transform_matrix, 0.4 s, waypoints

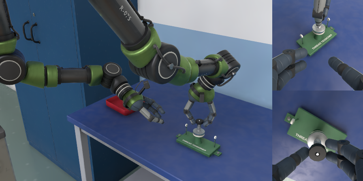R 591 -154 108, 1 0 -100, 66 -75 0, 25, tips 0 -22 145, 12 20 146, -12 20 146. L 480 -58 130, 60 -51 -62, -65 -76 0, 34, tips 0 26 145, 12 -25 147, -12 -25 147. Base. Camera -198 -751 708, 57 69 -44, 76 -65 -3
right matrix: 0.752 0.659 0.008 0.591 0.659 -0.752 0.001 -0.154 0.007 0.005 -1.000 0.108; gripper: 0.025; thumb: 0.000 -0.022 0.145; index: 0.012 0.020 0.146; middle: -0.012 0.020 0.146
left matrix: 0.466 -0.653 0.597 0.480 -0.403 -0.757 -0.514 -0.058 0.787 -0.001 -0.617 0.130; gripper: 0.034; thumb: 0.000 0.026 0.145; index: 0.012 -0.025 0.147; middle: -0.012 -0.025 0.147
base: 0.000 0.000 0.000

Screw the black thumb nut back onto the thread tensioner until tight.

right matrix: 0.988 0.153 0.003 0.591 0.153 -0.988 -0.001 -0.154 0.003 0.001 -1.000 0.108; gripper: 0.004; thumb: 0.000 -0.009 0.142; index: 0.012 0.012 0.144; middle: -0.012 0.011 0.144
left matrix: 0.466 -0.653 0.597 0.480 -0.403 -0.757 -0.514 -0.057 0.788 -0.002 -0.616 0.131
